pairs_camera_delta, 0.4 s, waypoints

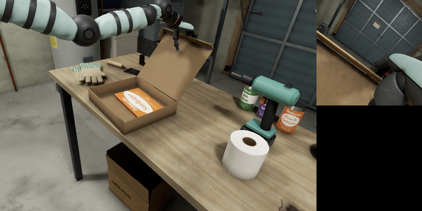R 122 -296 1025, 14 73 67, 77 -51 40, 64, tips 15 7 125, 24 87 126, 5 85 125, -14 84 122, -35 81 110. Base. Camera 536, 9 -84 -53

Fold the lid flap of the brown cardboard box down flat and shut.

position x=+1 y=+6 z=+5 grip=-13 thumb thumb_x=+0 thumb_y=+7 thumb_z=+0 index index_x=+0 index_y=-7 index_z=+0 middle middle_x=+0 middle_y=-8 middle_z=+0 ring ring_x=+0 ring_y=-8 ring_z=+0 little little_x=+1 little_y=-3 little_z=+0 | base forward=+0 left=+0 turn_left=+0.0
